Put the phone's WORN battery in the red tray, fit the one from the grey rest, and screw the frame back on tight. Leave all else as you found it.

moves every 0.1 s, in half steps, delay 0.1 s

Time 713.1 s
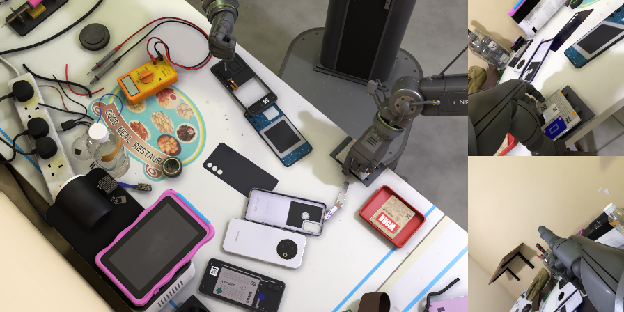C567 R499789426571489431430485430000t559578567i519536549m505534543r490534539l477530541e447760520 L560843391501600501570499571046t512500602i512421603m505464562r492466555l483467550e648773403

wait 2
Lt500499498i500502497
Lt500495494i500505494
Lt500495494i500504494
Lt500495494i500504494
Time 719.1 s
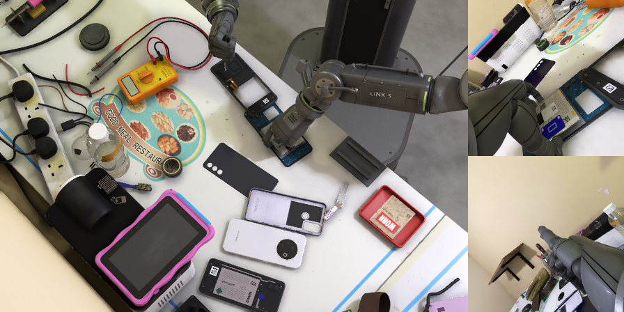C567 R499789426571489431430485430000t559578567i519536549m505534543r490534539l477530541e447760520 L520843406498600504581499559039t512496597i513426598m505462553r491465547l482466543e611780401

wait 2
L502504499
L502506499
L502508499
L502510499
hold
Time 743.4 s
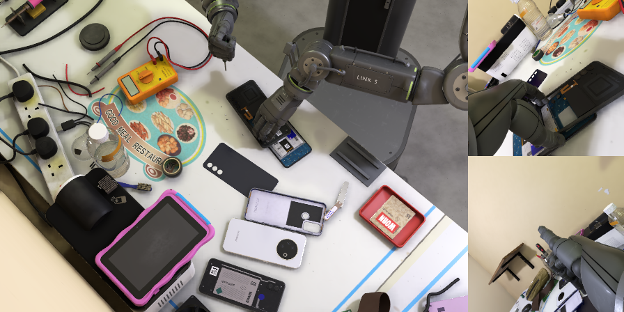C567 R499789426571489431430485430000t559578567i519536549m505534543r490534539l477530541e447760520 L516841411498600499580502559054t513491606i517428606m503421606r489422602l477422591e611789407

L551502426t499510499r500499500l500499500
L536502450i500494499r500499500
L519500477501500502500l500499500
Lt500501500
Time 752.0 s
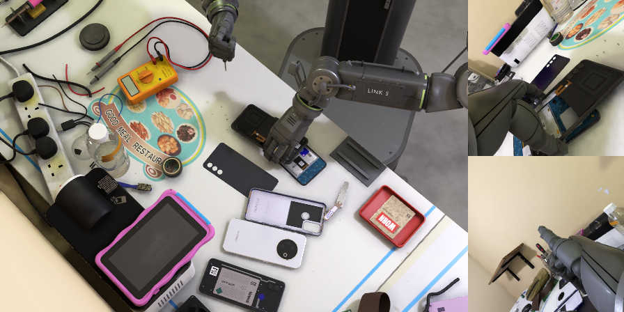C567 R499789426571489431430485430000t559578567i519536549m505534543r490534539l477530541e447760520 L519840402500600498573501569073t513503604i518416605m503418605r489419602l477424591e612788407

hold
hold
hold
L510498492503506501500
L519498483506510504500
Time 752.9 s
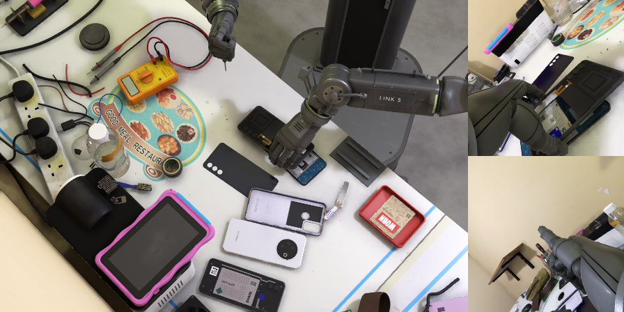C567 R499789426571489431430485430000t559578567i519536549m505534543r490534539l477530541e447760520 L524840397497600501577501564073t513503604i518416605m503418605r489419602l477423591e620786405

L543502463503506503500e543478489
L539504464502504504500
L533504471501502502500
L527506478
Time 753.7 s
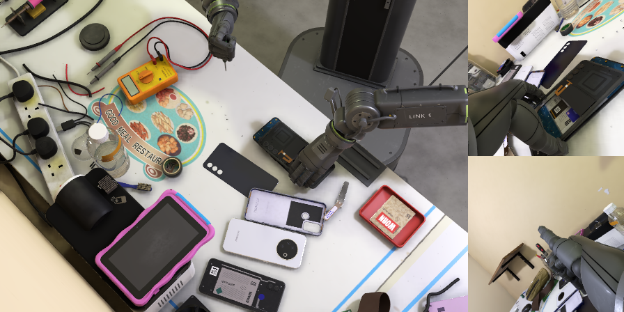C567 R499789426571489431430485430000t559578567i519536549m505534543r490534539l477530541e447760520 L533841388496600503579502561073t514503604i517416605m503419605r490420602l477423591e628782403

hold
Lt499485501r500503501
L498502505503502501500
L490504513505506502500
L484506518506508504500r500501500
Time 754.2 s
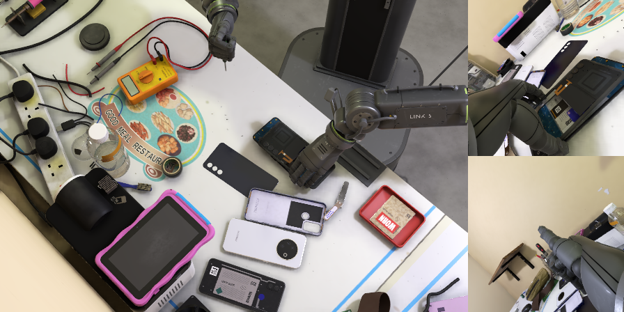C567 R499789426571489431430485430000t559578567i519536549m505534543r490534539l477530541e447760520 L533841388495600504580501560073t513503604i517416605m503419605r490420602l477423591e628782403

L482506519506508504500
L485508517
L494508511
L498506505
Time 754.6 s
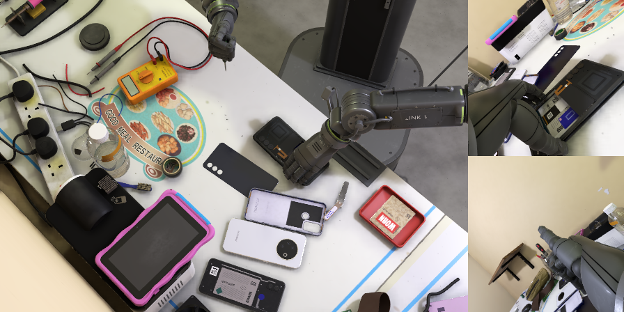C567 R499789426571489431430485430000t559578567i519536549m505534543r490534539l477530541e447760520 L530842391494600507582501557073t513503604i517416605m503419605r490420602l477423591e626783403

hold
hold
hold
L503504503
hold
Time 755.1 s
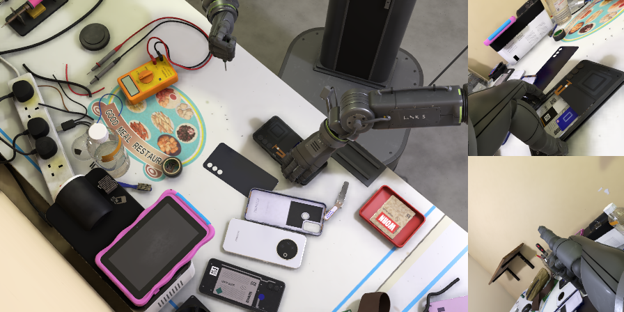C567 R499789426571489431430485430000t559578567i519536549m505534543r490534539l477530541e447760520 L530843391493600507582501557073t513503604i517416605m503419605r490420602l477423591e626784404

L503506503501500502500
hold
L503506503
hold
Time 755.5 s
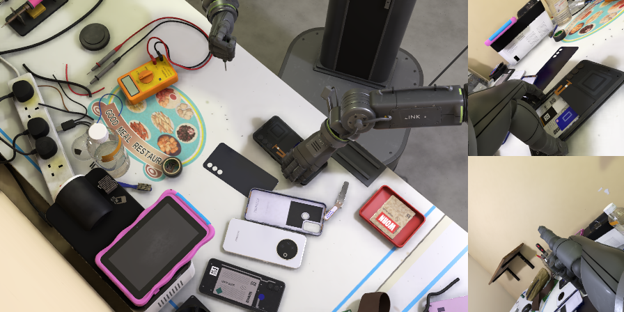C567 R499789426571489431430485430000t559578567i519536549m505534543r490534539l477530541e447760520 L530843391492599507582503557073t513503604i517416604m503418605r490420602l477423591e626784404

hold
L502506504501500497500t500493501i500505501m501501500r500501500l500499500
Lt501500500i500501500m500501500r500501500l500499500
Lt500501500i500499500m500499500r500499500
Lt500501500i500499500m500498501r500498500l500499499
Lt500502500i500498500m500497501r500497500l500498499
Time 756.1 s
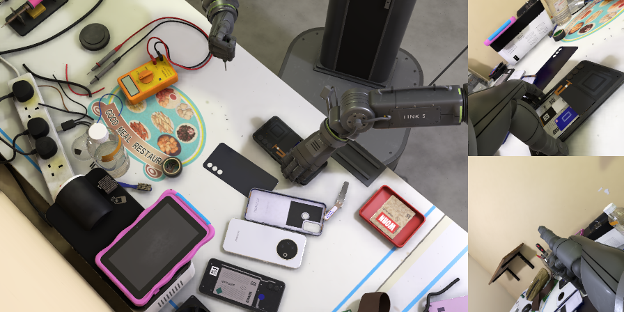C567 R499789426571489431430485430000t559578567i519536549m505534543r490534539l477530541e447760520 L530843392493600507582502557076t513505604i517414604m502418604r489419602l477423591e626784404

Lt500502500i500498500m500496501r500496500l500496499
Lt500507499i500496500m501491501r500492500l499489495
Lm502490501r500494500
Lt500504499i500499500m502490500r500496500
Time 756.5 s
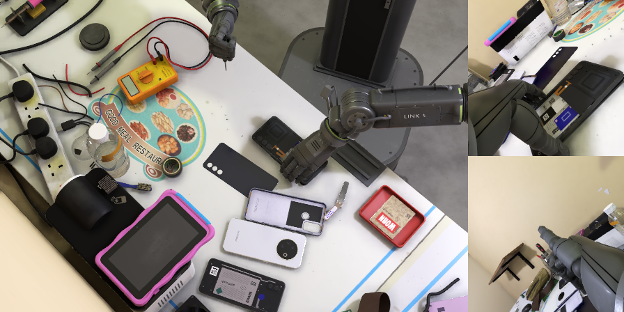C567 R499789426571489431430485430000t559578567i519536549m505534543r490534539l477530541e447760520 L530843392493600506582502557081t513510603i517410604m502413605r489412602l476416588e626784404

Lt500499500
Lt500499500m501497500
Li501501501m500499501
Lm500501501
Lm500502501
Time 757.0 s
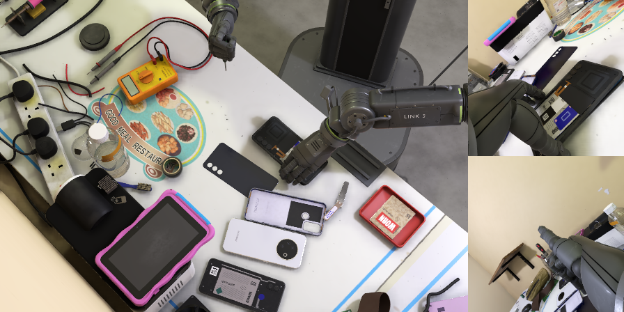C567 R499789426571489431430485430000t559578567i519536549m505534543r490534539l477530541e447760520 L530843392493600506582502557081t513511603i518411604m504406605r489410602l476413586e626784404

Lm500504501
hold
Lm500505501
Lm499506501
Lm499507502
hold
Lm499508502
L504504500m500509502
hold
Lm500510502
hold
Lm499510501
Lm499510501
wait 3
Lm500508502
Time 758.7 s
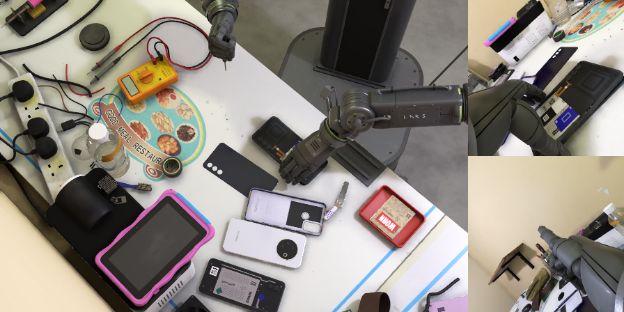C567 R499789426571489431430485430000t559578567i519536549m505534543r490534539l477530541e447760520 L529843392492600506582503557081t513511603i518411604m503411606r489410602l476413586e626784404

Lm500507502
hold
hold
hold
Lm500506502
hold
hold
hold
Lm499505501
hold
hold
hold
Lm500504501
hold
hold
hold
Lm500503501
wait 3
Lm499503500
hold
hold
Lm499503501
L504504500
Lm500502501
hold
L504502500
L504498500m499502502
L504492500
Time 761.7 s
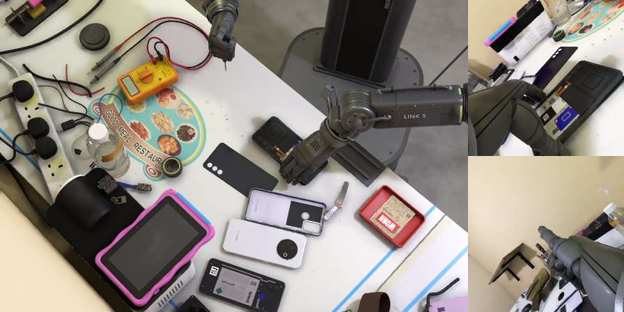C567 R499789426571489431430485430000t559578567i519536549m505534543r490534539l477530541e447760520 L530843392493600507582502557081t513511603i518411604m504410605r489410602l476413586e626784404

L503484501
L503478501
L503472501m501499499
L503478501
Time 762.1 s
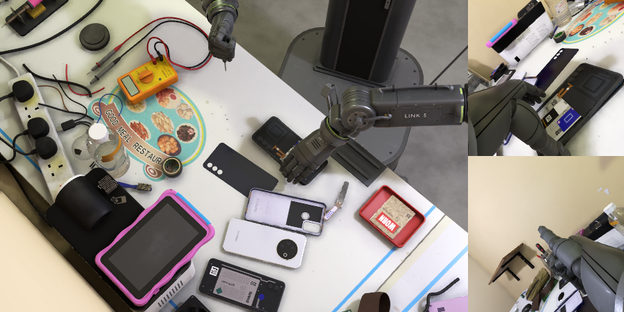C567 R499789426571489431430485430000t559578567i519536549m505534543r490534539l477530541e447760520 L530840392493600507582501557081t513511603i518411604m503412606r489410602l476413586e627783403

Lm501498499
hold
hold
L503498501
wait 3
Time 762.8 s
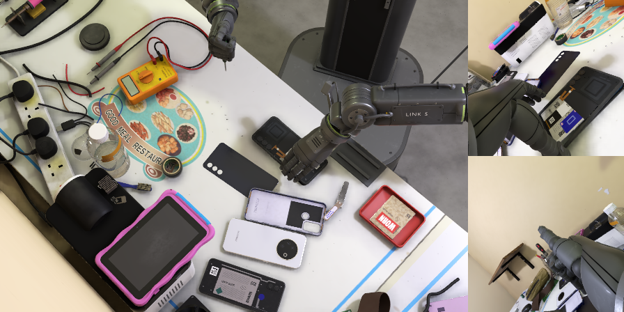C567 R499789426571489431430485430000t559578567i519536549m505534543r490534539l477530541e447760520 L530838392493600507582501557081t513511603i518411604m504410605r489410602l476413586e627782403

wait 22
Lt507499501i500497499m500499500
Lt533474501i501490495m500492498r500496499l500499499
Lt549448488i503478486m500481496r499490496l498496498
Lt539428471i504474480m500472489r497476487l494490492
Lt504427461i503480484m500472483r497477485l491485487
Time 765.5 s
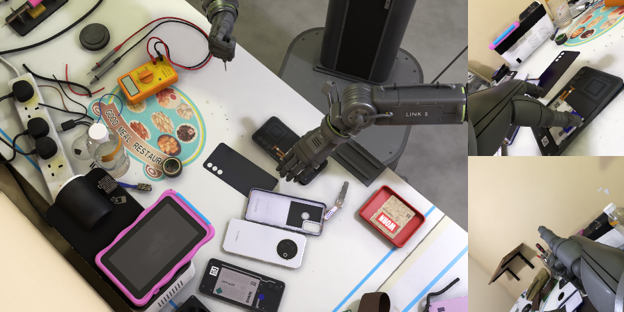C567 R499789426571489431430485430000t559578567i519536549m505534543r490534539l477530541e447760520 L530838392493600507582501557060t563464593i520392594m504390601r488397597l474410584e627782403

Lt485450470r497483487l493489490
Lt486478486m500490491r498492492l496492491
Lt491494498i499503503m500499499l498498497
Lt496507506i494523516m499520513r500511508l499500500
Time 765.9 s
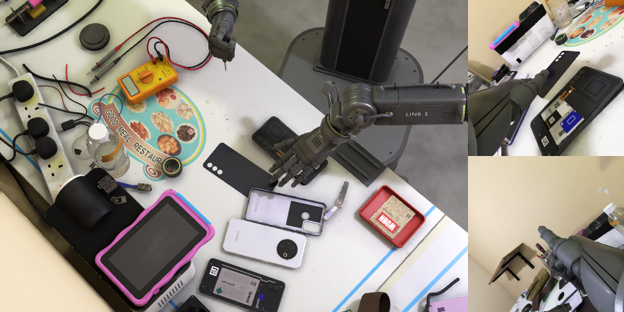C567 R499789426571489431430485430000t559578567i519536549m505534543r490534539l477530541e447760520 L530838392493600507582501557026t552416564i522384587m503372587r485380584l467399575e627782403

Lt491518510i492551522m500565515r502546518l502524513
Lt484530508i495564513m501584484r505577497l510556505
Lt475537499i499550502m502563460r506569464l513563479
Lt479529495r505537459l509540465
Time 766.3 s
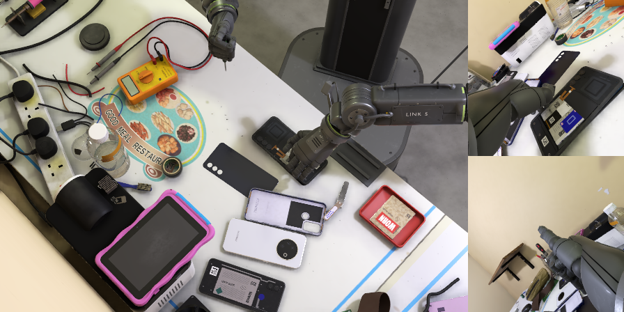C567 R499789426571489431430485430000t559578567i519536549m505534543r490534539l477530541e447760520 L530838392493600507582501557000t533444573i514449607m504459579r490458583l476456580e627782403

Ll506512471
Lt493508498i500504499
Lt497502498i500502499r500500495l501500495
L508500494492494506500t498501498i500502499
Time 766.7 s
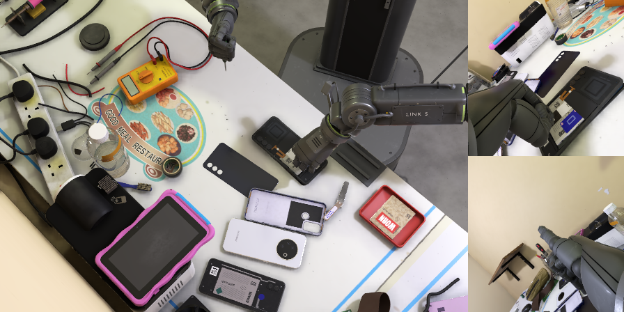C567 R499789426571489431430485430000t559578567i519536549m505534543r490534539l477530541e447760520 L530838392493600507582501557000t519462569i514459605m505464563r492467558l481468551e627782403

L518502486481486512500
L526502478472480516500t499500499i500499500e534528525
L530502474467478518500i500499500e537534530
L526504478472480516500i500499500
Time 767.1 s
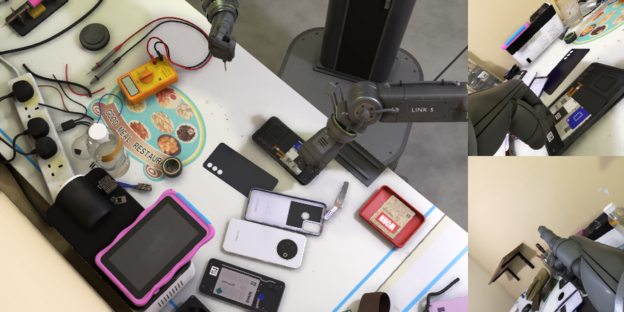C567 R499789426571489431430485430000t559578567i519536549m505534543r490534539l477530541e447760520 L533839388486599493575516564000t518463568i515462604m505464563r492467556l482468550e632786406

L518508486479486513500
L510510494488492507500i500499500
L506510498
L504510498i500499500
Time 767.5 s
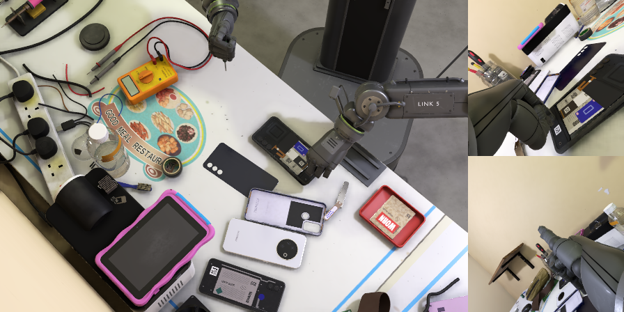C567 R499789426571489431430485430000t559578567i519536549m505534543r490534539l477530541e447760520 L535840385481597483570526566000t518464568i515463604m505464563r492467556l482468550e635790410

L502506499
L500502500i500499500
hold
L498500501
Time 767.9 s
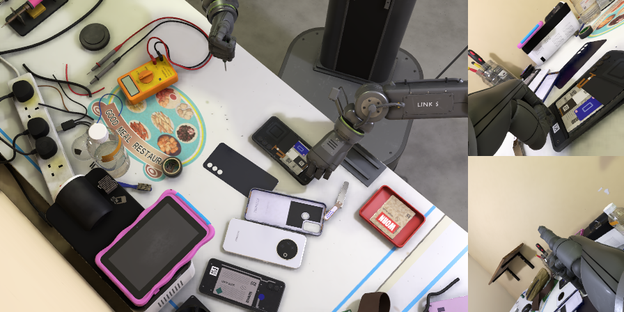C567 R499789426571489431430485430000t559578567i519536549m505534543r490534539l477530541e447760520 L535841385481597482570526566000t518464568i515463604m505464563r492467556l482468550e634791410

Li500499500
L499496498
L500492500
L500488500
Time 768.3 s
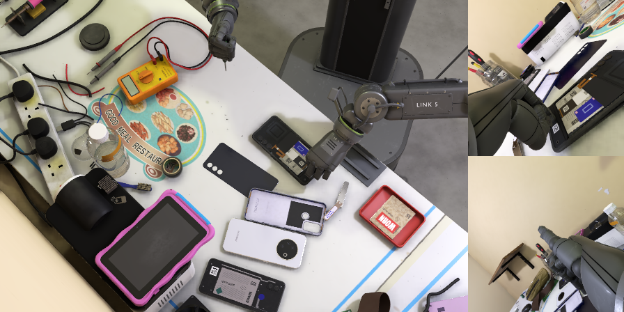C567 R499789426571489431430485430000t559578567i519536549m505534543r490534539l477530541e447760520 L535841385481597482570526566000t518464568i515463603m505464563r492467556l482468550e634790410

L501486502
hold
L503494501
hold
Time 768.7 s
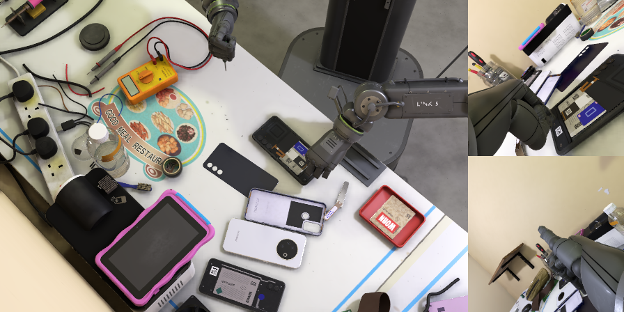C567 R499789426571489431430485430000t559578567i519536549m505534543r490534539l477530541e447760520 L534839385481597482570526566000t518464568i515463603m505464563r492467556l482468550e634790409

hold
L503502501
L503506501
L503510501
L503510501
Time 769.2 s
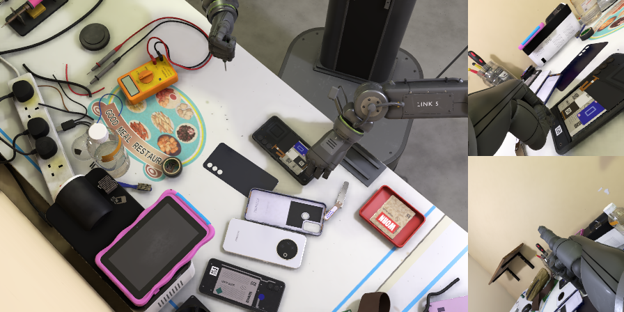C567 R499789426571489431430485430000t559578567i519536549m505534543r490534539l477530541e447760520 L535840385481597482570526566000t518464568i515463603m505464563r492467556l482468550e634790410

hold
L500502500
hold
L499500498
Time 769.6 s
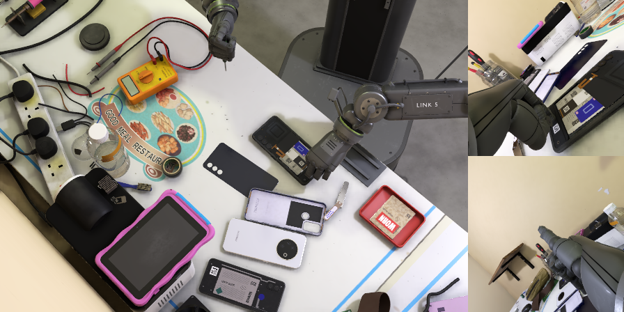C567 R499789426571489431430485430000t559578567i519536549m505534543r490534539l477530541e447760520 L534841385481597482570526566000t518464568i515463603m505464563r492467556l482468550e634791410

hold
L499498498
L500494500
L500492500
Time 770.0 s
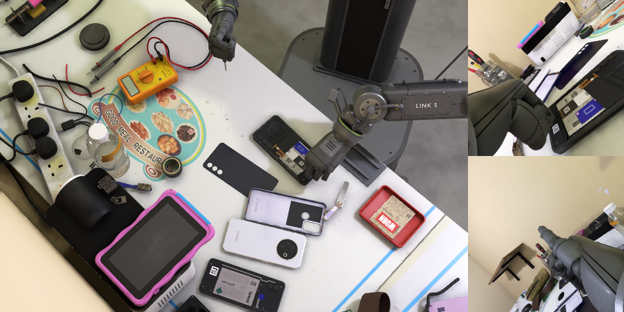C567 R499789426571489431430485430000t559578567i519536549m505534543r490534539l477530541e447760520 L534841384481597482570526566000t518464568i515463603m505464563r492467556l482468550e634791410

L503488501
L503488501
L503490501
hold
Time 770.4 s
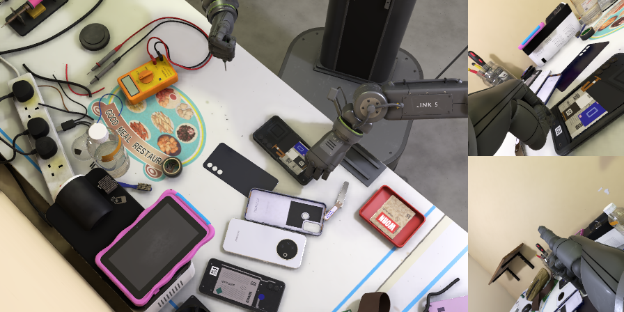C567 R499789426571489431430485430000t559578567i519536549m505534543r490534539l477530541e447760520 L534839384481597482570526566000t518464568i515463603m505464563r492467556l482468550e634790410

hold
hold
L489498520
L472498538
L461498551e462516507
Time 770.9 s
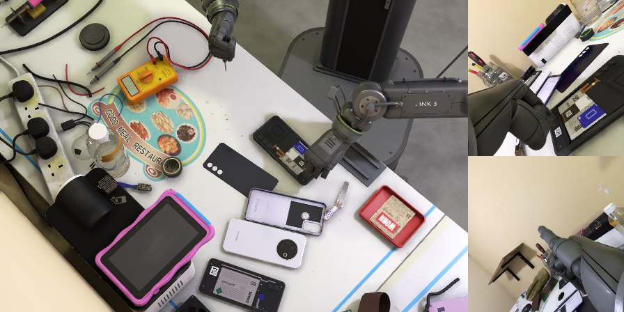C567 R499789426571489431430485430000t559578567i519536549m505534543r490534539l477530541e447760520 L532839387481597482570526566000t518464568i515463603m505464563r492467556l482468550e632791410

L460498554e458518509
L459498556e458518509
L459500556
L459498556
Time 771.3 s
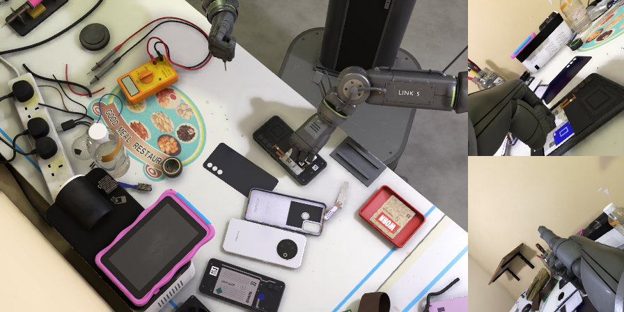C567 R499789426571489431430485430000t559578567i519536549m505534543r490534539l477530541e447760520 L525839396481597482570526567000t518464568i515463603m505464563r492467556l482468550e625794412

L460500554
L463500550
L468502544
L480506530
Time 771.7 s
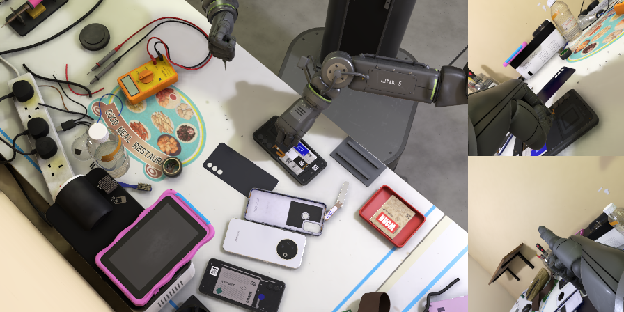C567 R499789426571489431430485430000t559578567i519536549m505534543r490534539l477530541e447760520 L518839405481597482570526566000t518464568i515463603m505464563r492467556l482468550e618798415

L492508516
L500508504
L501506502
L502504499
